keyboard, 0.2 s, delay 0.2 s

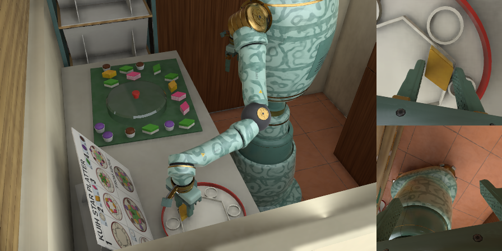R 229 1041 1610, -1 100 -1, 56 1 83, 110. L -11 1002 708, 3 100 2, -69 1 72, 41. Base. Camera 1034, 0 67 74, 100 0 0

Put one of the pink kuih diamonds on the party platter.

L> r9 w26 e4 z9
